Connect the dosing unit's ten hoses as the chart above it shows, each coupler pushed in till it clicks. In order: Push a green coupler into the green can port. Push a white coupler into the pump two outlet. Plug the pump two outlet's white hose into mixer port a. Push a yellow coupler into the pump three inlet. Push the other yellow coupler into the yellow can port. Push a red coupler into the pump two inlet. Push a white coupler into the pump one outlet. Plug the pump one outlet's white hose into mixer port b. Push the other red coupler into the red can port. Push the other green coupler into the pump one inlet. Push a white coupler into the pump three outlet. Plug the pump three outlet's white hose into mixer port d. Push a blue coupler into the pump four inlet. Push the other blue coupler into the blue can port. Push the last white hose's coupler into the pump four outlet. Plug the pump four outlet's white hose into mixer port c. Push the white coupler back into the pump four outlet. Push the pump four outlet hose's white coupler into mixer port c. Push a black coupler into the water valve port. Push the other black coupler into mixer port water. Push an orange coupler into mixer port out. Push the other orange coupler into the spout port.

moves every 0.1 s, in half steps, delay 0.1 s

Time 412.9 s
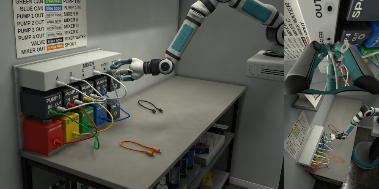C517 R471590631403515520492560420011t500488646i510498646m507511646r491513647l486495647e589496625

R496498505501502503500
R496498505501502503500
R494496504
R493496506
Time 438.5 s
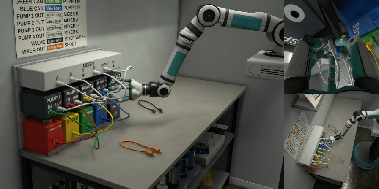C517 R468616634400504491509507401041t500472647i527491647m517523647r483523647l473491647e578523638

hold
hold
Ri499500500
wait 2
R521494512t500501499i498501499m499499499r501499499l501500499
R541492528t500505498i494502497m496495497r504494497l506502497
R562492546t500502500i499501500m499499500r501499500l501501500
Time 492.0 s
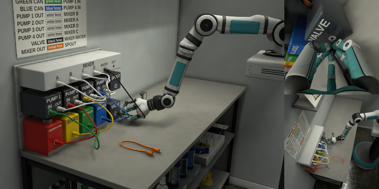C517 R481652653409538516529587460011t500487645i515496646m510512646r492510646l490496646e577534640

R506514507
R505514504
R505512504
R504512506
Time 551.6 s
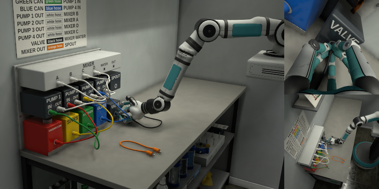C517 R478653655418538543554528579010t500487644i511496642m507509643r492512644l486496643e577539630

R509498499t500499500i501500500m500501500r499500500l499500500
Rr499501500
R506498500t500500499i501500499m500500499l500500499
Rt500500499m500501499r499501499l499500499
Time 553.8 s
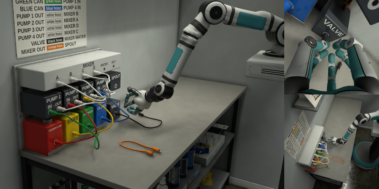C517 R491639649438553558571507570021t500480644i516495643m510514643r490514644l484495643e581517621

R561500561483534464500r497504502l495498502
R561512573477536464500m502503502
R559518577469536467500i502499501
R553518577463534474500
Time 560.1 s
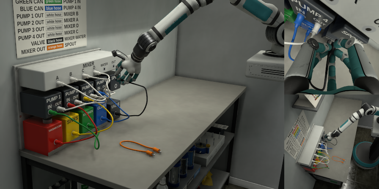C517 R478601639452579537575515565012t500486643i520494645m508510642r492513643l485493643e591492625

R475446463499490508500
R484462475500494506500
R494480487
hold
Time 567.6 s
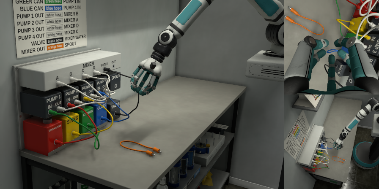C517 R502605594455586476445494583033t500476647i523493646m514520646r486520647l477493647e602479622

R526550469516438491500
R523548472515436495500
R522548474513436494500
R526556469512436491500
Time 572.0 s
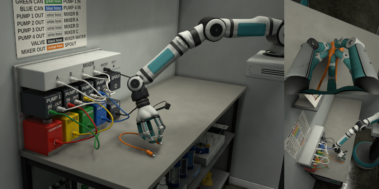C517 R521650570536585461412516455013t500485644i522495645m508511643r492513642l486495643e579536614

R502486501501494503500
R502468501501484509500
R503444499503472516500
R505424498504462523500
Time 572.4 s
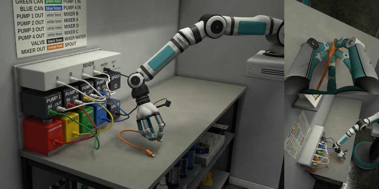C517 R521646570535587465416513448013t500485644i522495645m508511643r492513642l486495643e579533613

R508412503507452526500t500509495i481503490m491489491r505488493l513507492
R515408512509444527500
R528416527511440523500t500511493i479504488m489487489r506486491l516507489
R542430547513440517500t500512492i476505486m488485487r508484489l518508487
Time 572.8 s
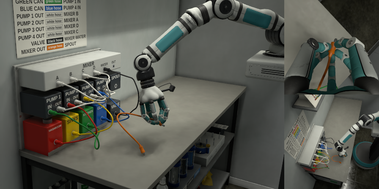C517 R522628572527594482440502420013t500485644i522495645m508512643r492512642l486495643e585512609

R555446565513440511500t500513491i475505485m487484486r509483488l519509486
R567460578513438505500m488484486
R570468587514438503500
R569468591515438501500
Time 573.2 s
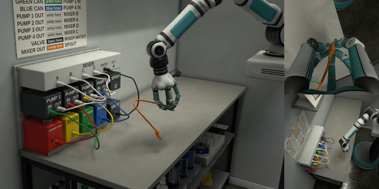C517 R535617588523597502482507402012t500486643i521495645m507511642r492512642l486495642e594493611

R559466594513438500500
R543464597513436500500
R523460600512436502500
R505456602511438504500
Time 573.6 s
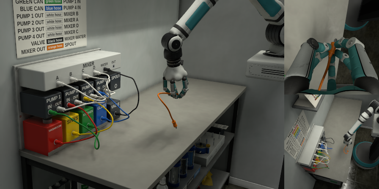C517 R545610609516597521530515406012t500486643i521495645m507511642r492512642l486495642e604478616

R486454601513440505500
R470452600513444505500
R456452597514448507500
R450454595517450506500
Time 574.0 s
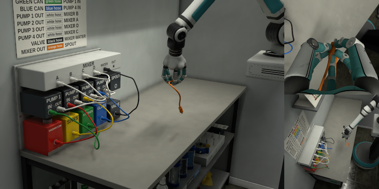C517 R541599631500595532566524429012t500486643i521495645m507511643r492512642l486495642e612470623

R445456586518448504500
R436460577520444503500
R426466562523440502500
R422474544524440498500
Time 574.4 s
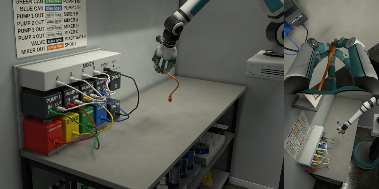C517 R527591649483589541588533466012t500486643i521495645m507511643r492512642l486495642e615467629

R417484523527440497500
R413492506527440497500t499512493i475504485r509484489
R407498492527440497500
R404504482527442497500
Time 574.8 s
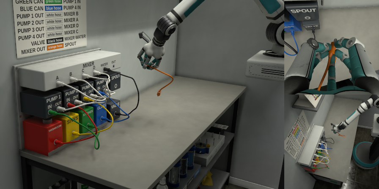C517 R507587653465582546594531515012t500486643i521495645m508511642r492512642l486495642e609471630

R408506477527444497500t499513492l519510486
R417506476524450498500
R433504480522460499500
R450502486517470500500
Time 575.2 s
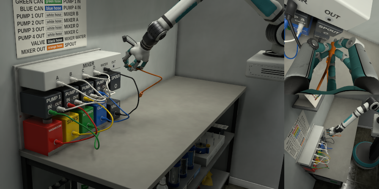C517 R487589648450575544580521555012t500485643i521495645m508511642r492512642l486495642e601479628

R469500493511482500500
R488500498504492501500t499510494i478503488m489487489r507486492l516509489
Rt499507496i483501491m492491492r504490495l512507492
Rt499507496
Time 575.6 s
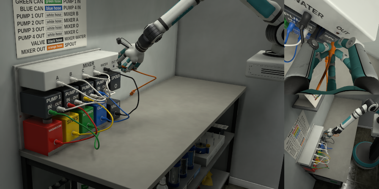C517 R481589647445572543573517566013t500485643i521494646m508511643r492512642l486495643e597483628

Rt499507496
Rt499507496
Rt499507496
Rt499507496
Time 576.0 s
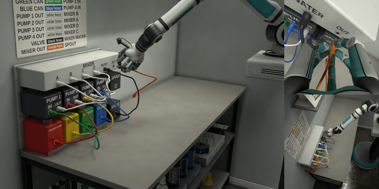C517 R481589647445572543573517566013t500485643i521494646m508512643r492512643l486495643e597483628

Rt499507496
Rt499507496l513507492
Rt499507496
Rt499507496
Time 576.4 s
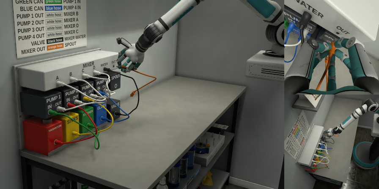C517 R481589647445572543573517566013t500485643i521494646m508512643r492512643l486495643e597483628

Rt499508495
Rt499508495
Rt499507495
Rt498507495
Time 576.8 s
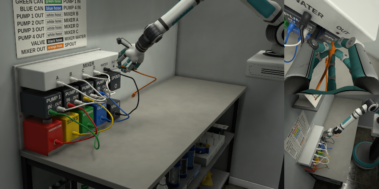C517 R481589647445572543573517566013t500485643i521494646m508512643r492512643l486495643e597483628

Rt498507496m492491493r505489494
Rt498507496i484502491
Rt498507496l514507491
Rt498508496
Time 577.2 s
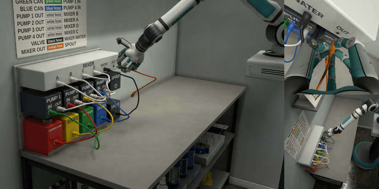C517 R481589647445572543573517566013t500485643i521494646m508512643r492512643l486495643e597483628

Rt498508496
Rt498507496
Rt498507496
Rt498507496
R501498503t498507496
R499498504501502498500t498507496
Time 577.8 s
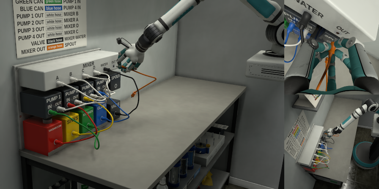C517 R481589647445572543573517566013t500485643i522494646m508512643r492512643l486495643e597483628

R497498503t498507496r505489493
R495498502t498507496
R497496503500502500500t498507496
R498496506t498507496m493491493
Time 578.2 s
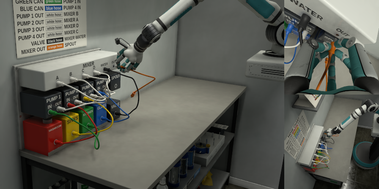C517 R480590648446572544574516565013t500485643i522494646m508512643r492512643l486495643e596484628

R497496503t498507496
R496498505500502500500t498507496i484502492
R496498505t498507496
R495498507t498507496
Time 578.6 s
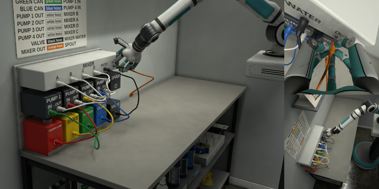C517 R478589648447572544575516564013t500485643i522494646m508511643r492512643l486495643e595485628

R493496506t498507496
R496496505t498507496
Rt500509495i481505489m493489492r507490493l513505492
R501498503t500511494i478506487m491487490r509488491l516506490
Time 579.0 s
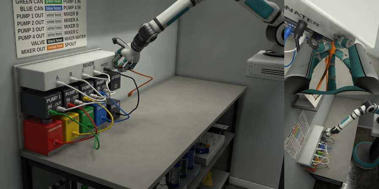C517 R477589649447572544575516564013t500485643i522494646m508511643r492512643l486495643e594487628

Rt500513493i476507485m489485488r510485489l518507488
R501498503t500514492i473508483m488483486r511483487l520508486
Ri474507484m489484487l520507487
R503498503504500508500t500510495i479505488m492488491r508488492l515506491
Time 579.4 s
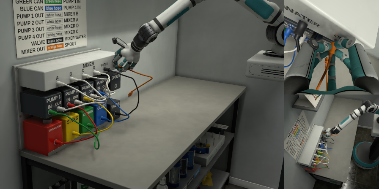C517 R476589649447572544575516564012t500486643i521495646m508511643r492512642l486495643e594487628

R502496505510500519500t500507497i483504491m494491494r506491495l511505494
R503496503514500524500t500505497i485503492m496493495r504493496l508504495
R501494503514500526500t500504498i488503494m497495497r503495497l507503497
R501492503515500529500t500503498i489503494r502495497l506502497
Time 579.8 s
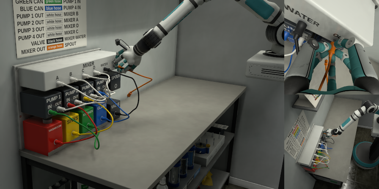C517 R477590649438561549573521566014t500485644i521494646m508512643r492513643l486495643e595487627

R501496503515500529500i494502497m497495497r501496498l505502498
R502502501515500529500t500502499i501500501m497496498
R502502501516500527500i497501499r502496499
R499498502510500519500l504502498
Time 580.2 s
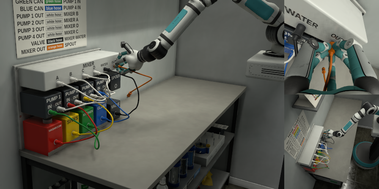C517 R476589649427542555568528568014t500485644i516495643m509512644r491513643l486495644e593489625

R499496504503500510500
hold
Ri498500499m498497498
hold
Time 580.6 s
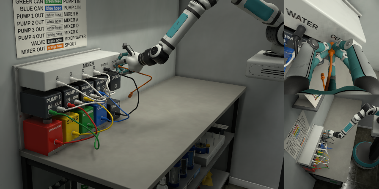C517 R476589649425536556566530569014t500485644i514496643m508512644r491513644l486495644e592491624

hold
hold
hold
hold
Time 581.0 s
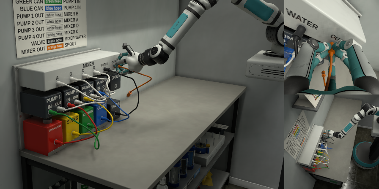C517 R476589649425535556566530569014t500485644i514496643m508512643r491513644l486495644e592491624

hold
hold
hold
R501498503501500503500t500506497i493502496m495492495r505492495l509504495
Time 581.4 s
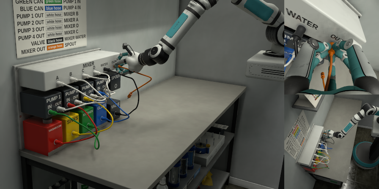C517 R476589649425535556566530569014t500485644i514496643m508512643r491513644l486495644e592491624

R503500503504500506500t500514492i482505488m488483487r512483487l519507487
R503502503505498508500t500521486i474508479m483476478r517475477l528510478
R499502504t500520487i475508481r516476479
R495500507t500519487i477507482m484478480r515478480l526510480
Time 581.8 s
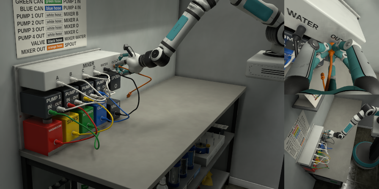C517 R476589649423531556564531571011t500487643i513496642m507511643r492512643l487495643e591493624

R493500508t500520486i475508480m483477478r516476478l527510478
R490498509
R490498511
R487498512r517476478
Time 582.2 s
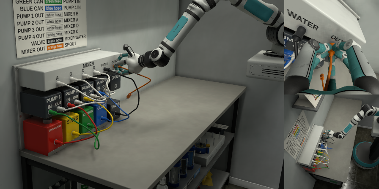C517 R475589650423530556563531571011t500487643i512497642m507511643r492512643l487495643e590494624

R484498513
R484498513
hold
hold
